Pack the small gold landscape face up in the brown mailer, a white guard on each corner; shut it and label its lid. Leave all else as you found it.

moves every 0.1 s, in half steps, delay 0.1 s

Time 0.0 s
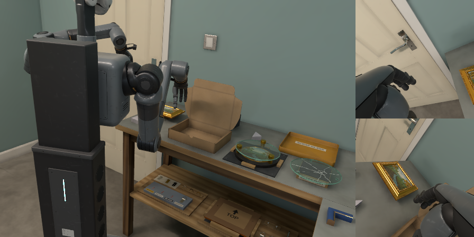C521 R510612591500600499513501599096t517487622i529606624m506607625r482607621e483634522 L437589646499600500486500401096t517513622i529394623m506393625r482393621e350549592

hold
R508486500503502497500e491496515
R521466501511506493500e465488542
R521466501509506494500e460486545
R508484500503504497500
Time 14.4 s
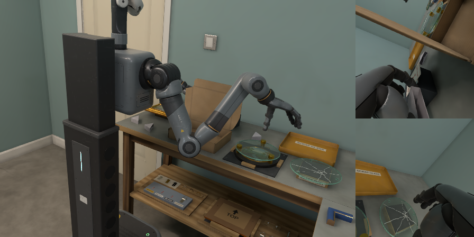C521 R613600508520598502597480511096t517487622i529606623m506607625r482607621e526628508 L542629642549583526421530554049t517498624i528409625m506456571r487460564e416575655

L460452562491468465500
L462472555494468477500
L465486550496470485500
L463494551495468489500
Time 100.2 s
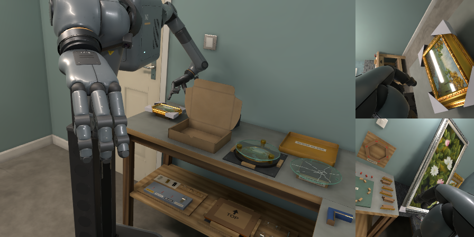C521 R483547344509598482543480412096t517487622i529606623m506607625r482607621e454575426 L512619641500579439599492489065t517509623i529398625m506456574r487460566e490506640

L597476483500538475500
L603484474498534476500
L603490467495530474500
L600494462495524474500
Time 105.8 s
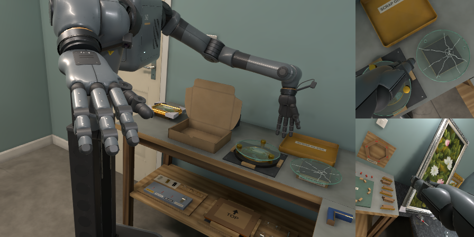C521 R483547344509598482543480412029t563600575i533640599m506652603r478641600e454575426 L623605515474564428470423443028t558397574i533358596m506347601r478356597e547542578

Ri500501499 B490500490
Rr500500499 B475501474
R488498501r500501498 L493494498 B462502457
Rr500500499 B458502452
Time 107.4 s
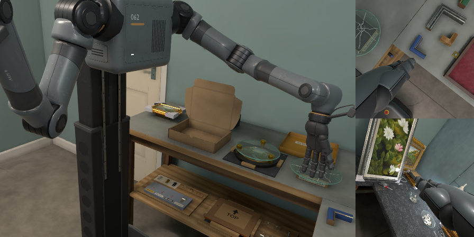C521 R416547338501598480503480402028t558603574i533643597m506653601r478644597e423575424 L614605434446564445449423461028t558397574i533358596m506347601r478356597e572542523

B546497443
B537498455
R495500503 B525498470
L502496508 B514499484
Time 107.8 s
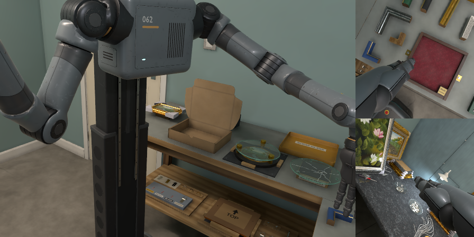C521 R402548333497598480486480403028t558603574i533643597m506653601r478644597e424575418 L614605393437564456443423470028t558397574i533358596m506347601r478356597e589542489

R504494509 L503496512 B504499498
L501496512 B499499507
B498499511
B499499515
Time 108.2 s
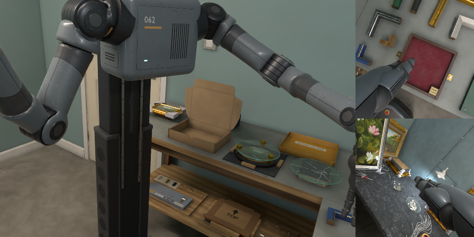C521 R402547333496598480484480403028t558603574i533643597m506653601r478644597e425575416 L615605389436564457443423472028t558397574i533358596m506347601r478356597e591542485

B499499520
B499499526
B499499532
R503496503 L501498506 B498499537
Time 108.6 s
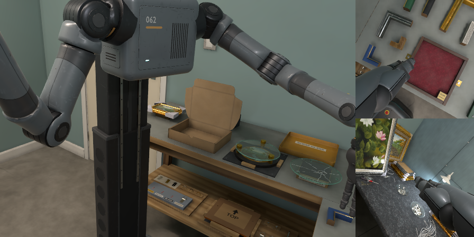C521 R410548329498598480489480403028t558603574i533643597m506653601r478644597e430575414 L620605398439564453444423468028t558397574i533358596m506347601r478356597e591542492

B497499542
L500500502 B497499546
B498499549
B498499553
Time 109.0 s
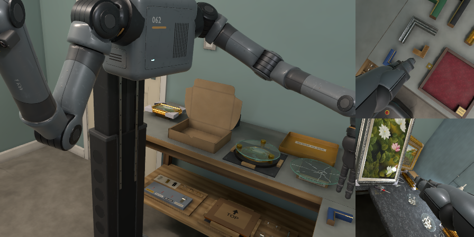C521 R431547323500598480502480402028t558603574i533643597m506653601r478644597e439575409 L630605418445564446449423462028t558397574i533358596m506347601r478356597e589542507

L502500500 B497499558
R502500501 B497499563
L499498504 B497499566
B496499569
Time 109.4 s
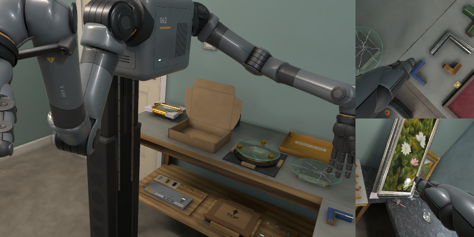C521 R461548318504598480519480404028t558603574i533643597m506653601r478644597e453575405 L640605447456564437456423453028t558397574i533358596m506347601r478356597e584542528

B496499572
B496499574
B497499576
B497499579
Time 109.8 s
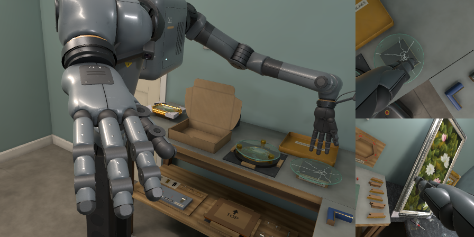C521 R498547320508598481540480410028t558603574i533643597m506653601r478644597e471575403 L644605485471564429468423445028t558397574i533358596m506347601r478356597e571542552

L500500502 B496498582
B496498584
R499498502 B496498583
B496498583
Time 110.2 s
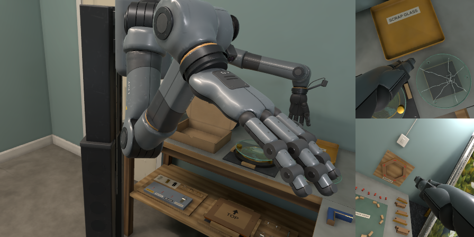C521 R538548332512598484561480423028t558603574i533643597m506653601r478644597e492575406 L639605528489564424482423438028t558397574i533358596m506347601r478356597e552542575

B496498585
B497498584
R500500500 B497498585
B496498584
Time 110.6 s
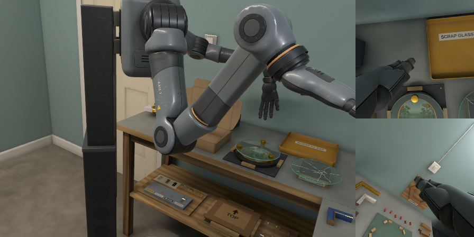C521 R575547355516598488578480441028t558603574i533643597m506653601r478644597e512575414 L623605570509564423499423436028t558397574i533358596m506347601r478356597e527542593

L498500500 B496498584
B497498581
B497498580
B497498579
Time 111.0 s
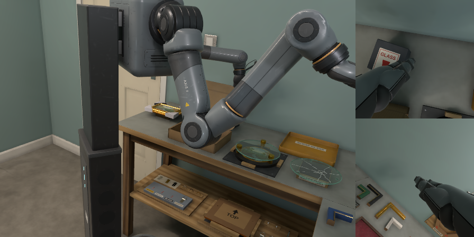C521 R605547386519598492591480463028t558603574i533643597m506653601r478644597e529575427 L596605606528564428515423438028t558397574i533358596m506347601r478356597e497542603

B497498577
B498498574
B498497571
R500500498 B498497568
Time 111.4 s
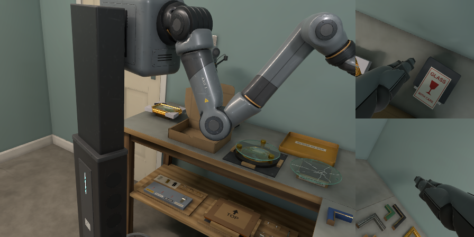C521 R625547420520598497597480485028t558603574i533643597m506653601r478644597e541575442 L564605632544564437529423443028t558397574i533358596m506347601r478356597e469542606

B498497565
L501498498 B499497560
B499497557
R500500498 L502500500 B499497554
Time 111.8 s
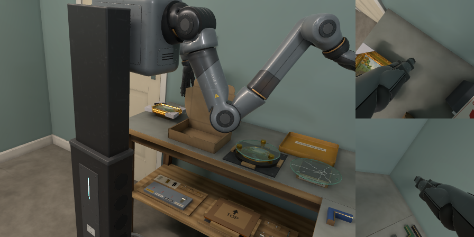C521 R635547452520598501598480505028t558603574i533643597m506653601r478644597e549575457 L533605648556564447540423450028t558397574i533358596m506347601r478356597e445542604

B498497550
B498497545
B499497539
L501498498 B500497534
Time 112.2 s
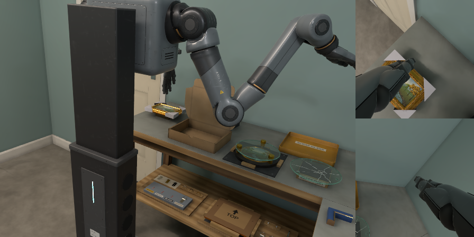C521 R638547478520598504596480520028t558603574i533643597m506653601r478644597e552575469 L508605656564564456547423457028t558397574i533358596m506347601r478356597e428542598

L504500499 B499497530
R502502500 B499497526
R500500498 B499497520
R499498496 B500497514
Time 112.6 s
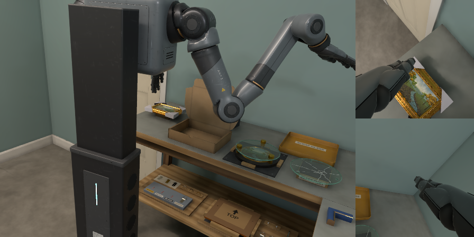C521 R639548493519598506594480529028t558603574i533643597m506653601r478644597e553575477 L492605659567564463551423461028t558397574i533358596m506347601r478356597e418542594

L502500500 B500497509
L504500499
R502502500
hold
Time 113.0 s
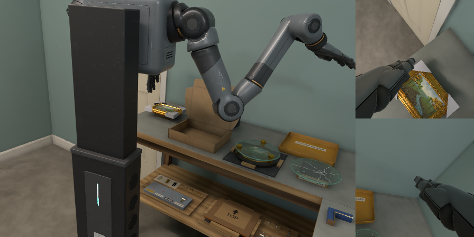C521 R638547498519598506593480532028t558603574i533643597m506653601r478644597e554575480 L488605659568564464552423463028t558397574i533358596m506347601r478356597e415542593

hold
hold
R500494525501498504500 B500500500
R503492553501496506500
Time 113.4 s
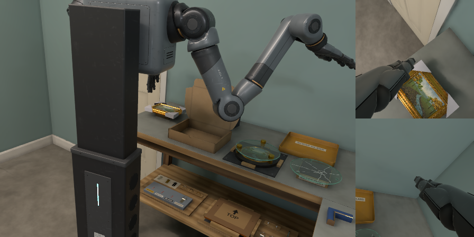C521 R638547498519598507593480532028t558603574i533643597m506653601r478644597e554575480 L488605659568564464552423463028t558397574i533358596m506347601r478356597e415542593

R506494581504494509500
R504498598505492513500
R502502605506490515500
R500506603508490516500
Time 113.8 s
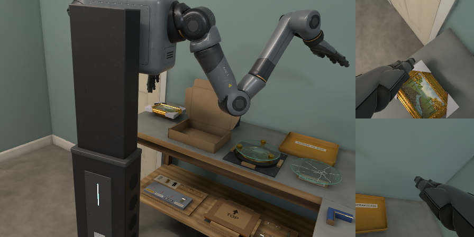C521 R639547517510599510592487536028t558603574i533643597m506653601r478644597e559572486 L488605659568564465552423463028t558397574i533358596m506347601r478356597e415542593

R495512600508490516500
R493516601508490515500
R488518600506490515500
R484518599506490517500
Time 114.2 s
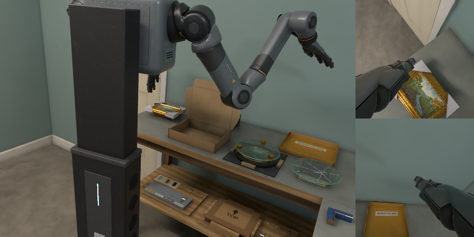C521 R638550540497599516591496542028t558603574i533643597m506653601r478644597e563569497 L488605659568564465552423463028t558397574i533358596m506347601r478356597e415542593

R480520600506490517500
R476520599504490517500
R471520598504490517500
R467520597504490515500
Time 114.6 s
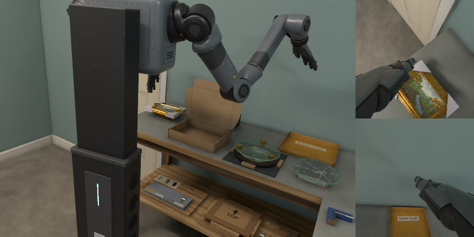C521 R632554562482597518587507549028t558603574i533643597m506653601r478644597e563566508 L488605659568564465552423463028t558397574i533358596m506347601r478356597e415542593

R463520596502492516500
R460518593502492516500
R457518590502492516500
R453520589502492514500
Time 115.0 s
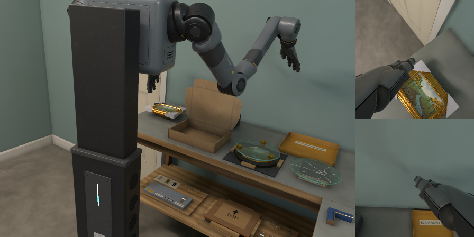C521 R624559583469593518582517555028t558603574i533643597m506653601r478644597e562563518 L488605659568564465552423463028t558397574i533358596m506347601r478356597e415542593

R448520588500490515500
R444518587498490515500 L500502500
R441516583498492515500 L500516500
R438518580497494513500 L498530500
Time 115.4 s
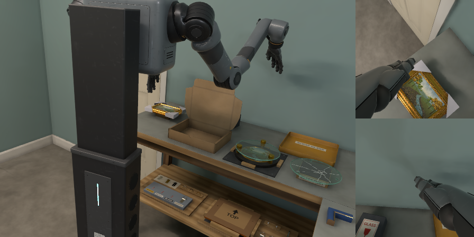C521 R611563602457589514575527560028t558603574i533643597m506653601r478644597e558560528 L488605659568564465552423463028t558397574i533358596m506347601r478356597e415542593

R433518577497492513500 L496540499
R430516574497492513500 L496542499500498502500
R427516570495494512500 L498538500
R423518569492494510500 L498530500
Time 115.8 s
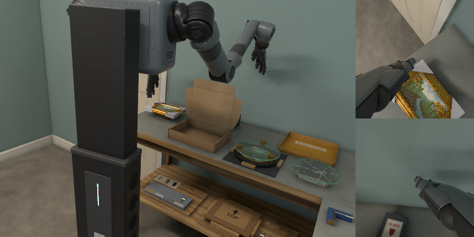C521 R596567619447585508568537563028t558603574i533643597m506653601r478644597e554556536 L487614659568564465553423463028t558397574i533358596m506347601r478356597e418544591

R422518565492494510500e488482524 L498516500
R419518562492494510500e491482521
R415518557492496510500e490482519
R413520553492498508500e492482518
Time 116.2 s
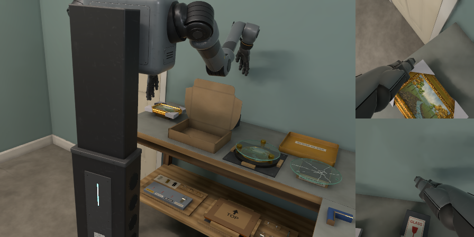C521 R578571633440580500562546563028t558603574i533643597m506653601r478644597e550551543 L487617659568564465553424463028t558397574i533358596m506347601r478356597e420545591

R411522548489498507500e490480519
R408522544487498507500e491476521
R407524540489502505500e490480519
R406528535488504503500e486482518
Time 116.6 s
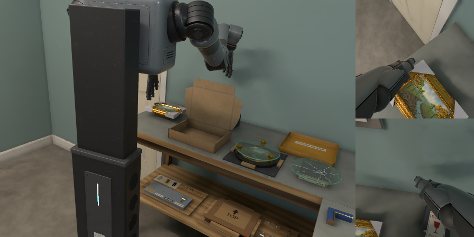C521 R558575643436577492558555560028t558603574i533643597m506653601r478644597e548546547 L487617659568564465553424463028t558397574i533358596m506347601r478356597e420545591

R404530529486506503500e482480519
R407534524484510502500e474480519
R406540518485518500500e460492521
R406546514485524500500 L500500500
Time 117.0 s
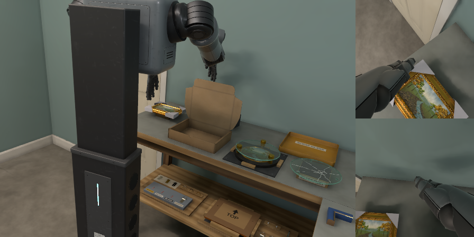C521 R537583649434574487561562549028t558603574i533643597m506653601r478644597e544541552 L487617659568564465553424463028t558397574i533358596m506347601r478356597e420545591

R415550507488530501500
R426552502488534501500
R444548498490534501500
R463536499494530501500
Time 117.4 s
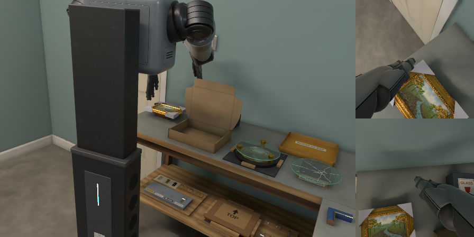C521 R519594651432573495570566527028t558603574i533643597m506653601r478644597e532542554 L487617659568564465553424463028t558397574i533358596m506347601r478356597e420545591

R466540496497536503500
R461550493497546505500e491532482
R459558492496554509500e503532479
R460562490495558514500e502532477
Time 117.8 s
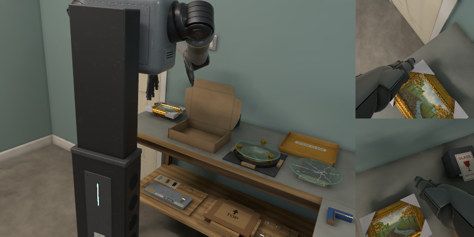C521 R511604651432572514573569502028t558603574i533643597m506653601r478644597e528547552 L487617659568564465553424463028t558397574i533358596m506347601r478356597e420545591

R466558488498554515500e498532478
R473548490498546515500e500524477
R482532492499532511500e498516486
R490520494500520506500
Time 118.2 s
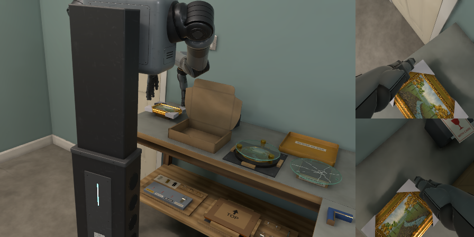C521 R504615649435565538561575475028t558603574i533643597m506653601r478644597e528553548 L487617659568564465553424463028t558397574i533358596m506347601r478356597e420545591

R495508497
hold
hold
R500500500
R500504500 L500502498
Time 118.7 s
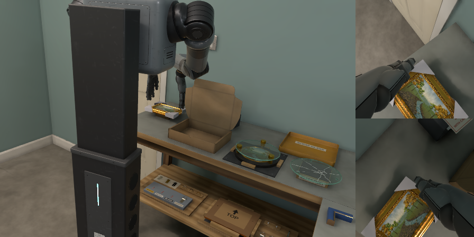C521 R503617649436564542558576472028t558603574i533643597m506653601r478644597e527555546 L487617659568564465553424463028t558397574i533358596m506347601r478356597e420545591

R500522500e503494503 L500522498
R502542501e502490508 L500542498
R507554502e495486512 L501552498
R504552501502500500500e489486513 L501550498502500500500
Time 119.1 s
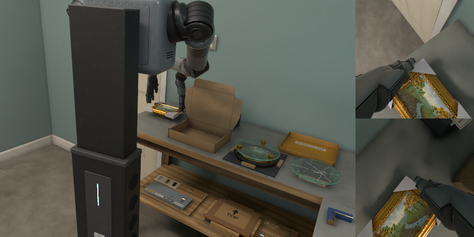C521 R503623649436564542558577472028t558603574i533643597m506653601r478644597e527554547 L487623659568564465553424463028t558397574i533358596m506347601r478356597e423546590

R497530503503500503500e492486510 L505532495499500496500
R489508505506500507500e500494506 L508510492496500493500
R489496505506498509500e510502498 L510496491495502489500
R490494502505498511500r500499501e515508494 L507492494495502489500i500501501r500501501
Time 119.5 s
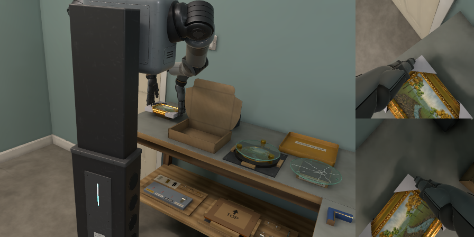C521 R502629650434561544556579474028t558603574i533644596m506653601r478645596e526551549 L488629658571561464550421464028t558397574i533357595m506347601r478355596e428546589

R492496502504500509500r500499502e511506495 L507494496496500493500i500501502r500501502
Rm500499501r500499502e503502497 Li500501502r500501502
Rm500499502r500498503 Lm500501501
Ri500497504 Li500503504r500503504
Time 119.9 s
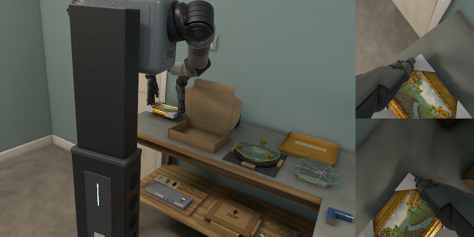C521 R502628650432558545553581475030t558603574i534645594m506654600r478647594e528552548 L488628658572558462547419465030t558397574i534354593m506346600r478353594e428546589

Ri500496504 L507500496m500508508
Lm500511511
Ri499495505m500499501r500497504 Lm500514513
Ri499496505 Lm500514513
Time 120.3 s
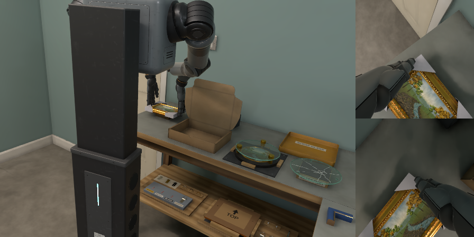C521 R502628650432558544553581475029t558603574i534644594m506654601r478646594e528552548 L488628658572558463547419465028t558397574i534356595m506348602r478354595e428546589

Lm500514512
Rm500498502 Lm500514512
Ri499495506r500496504 Lm500514512
Ri499494507r501496505 Lm500514512
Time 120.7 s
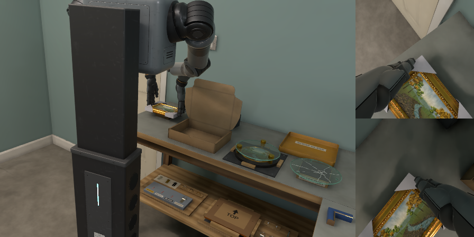C521 R502628650432558544553581475029t558603574i534644594m506653601r478646595e528552548 L487628658572559463548419465026t558397574i533357596m506351605r478355597e428546589

Rm500498502r500496504
Ri499494507r501495505 Li500501501
Rr500496504 Lm500514512
R489496505i499494507r501494505
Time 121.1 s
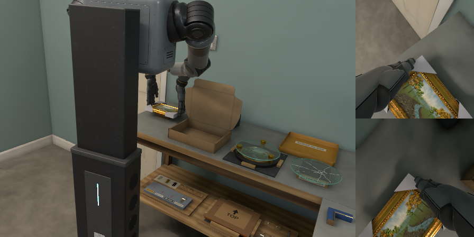C521 R503629650432559544553581475028t558603574i533644595m506652602r478645596e529552548 L487628658572559463548420465026t558397574i533357597m506351605r478356597e428546589

hold
Rr501494506 Lm500515512
Rm500494506r500496504
Rm500490510
Rm500487512
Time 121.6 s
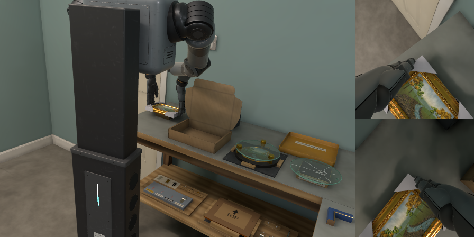C521 R503629650432559544554581475027t558603574i533643596m506651603r478644596e528552549 L487628658572559463548420465026t558397574i533357597m506351606r478356597e428546589

Rm500486512
Rm500486512 Lm500514511
Rm500485512
Lm500513511
Lm500512511
Lm500511510
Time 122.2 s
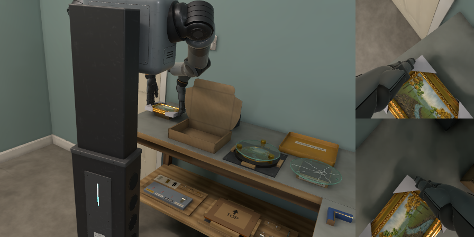C521 R503629650433559544554580475024t558603574i533641599m506648606r478642598e528552549 L487628658571559463548420465026t558397574i533357596m506351605r478356597e428546589

Rm500488510r500499502 Lm500512511
Ri500497503m500489510 Lm500514512
R485494504i500497503m500490509
Ri500497503
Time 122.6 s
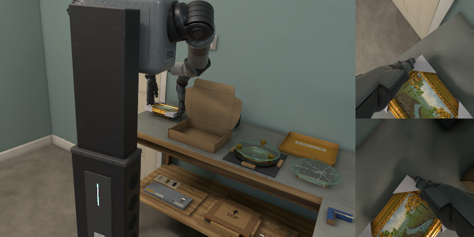C521 R503629650432559544554580475025t558603574i533641599m506648607r478642599e528552549 L487628658572559463548420465027t558397574i533357596m506350604r478355597e428546589

R485494504i500497503r500498501 L514496490
R485488504i500497503r499498501 L514492490
R485482504i500497503m500490508r499499501 L514486490
R486480503i500497503m500491507r499499502 L514484490
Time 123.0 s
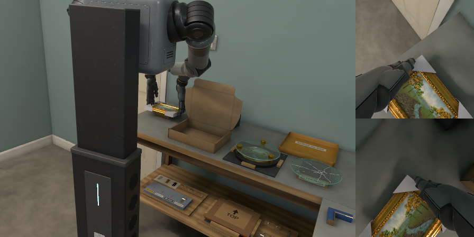C521 R503628650432559544554580475025t558603574i533641599m506648606r478642598e529552548 L487627658571559463548420465027t558397574i533357596m506350604r478355597e427546589

R486482503i500497503m500492506r499499502 L514484490
R485488504i500497503m500491507r499498502 L515488492m500514512
R485492504i501497503m500491508r499498502
Ri501497503r499498502
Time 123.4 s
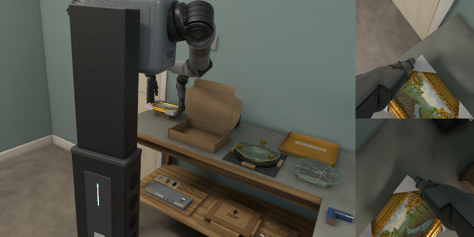C521 R503626650432559544554581475025t558603574i533641598m506648606r478642598e530553548 L487625658572559463548420465027t558397574i533357596m506350605r478355597e425546590

Ri501496504m500491509r499498502
R486492503i501496504r499498502 L516492492
R486476503i501496504r499498502 L516476492
R486458502i501496504m500489510r499498502 L514460490
R484446500i501496504m500489509r499498502 L512448489
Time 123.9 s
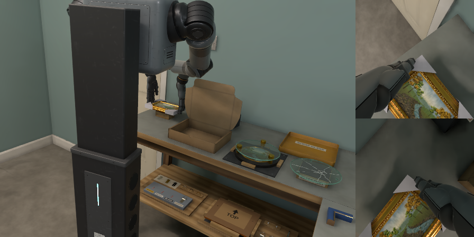C521 R503624650432559544554580475025t558603574i533641598m506649606r478643598e531553547 L487624658572559463548420465027t558397574i533357596m506350604r478355597e423546590

R480444495i501496503m500491508r499498502 L508446482496502493500
R467454469i501497503m500493506r499498502 L495456458
R452468442i501497503m500493505r499498502e530548447 L480468431e403518477
R440478420503500505500i501497504m500494505r499498502e527554435 L468480409
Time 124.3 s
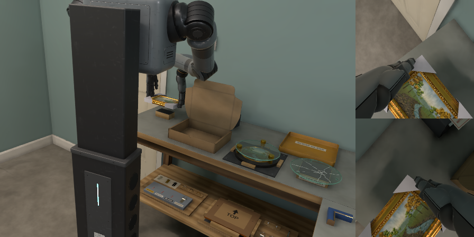C521 R501614647433559544554580475025t558603574i533641598m506649606r478642599e537557543 L486614655571559463548420465027t558397574i533357596m506350605r478355597e412547589

R438486411i501496504r499498502e516552432 L464490402496504493500
R446492409504502507500i501496504m500492507r499498502e510550427 L470494398
R455496406i501495505m500490509r499498502e514546424 L479496396497504495500m500514512
R479496408i501496505m500489510r499498502e516540419 L503498398
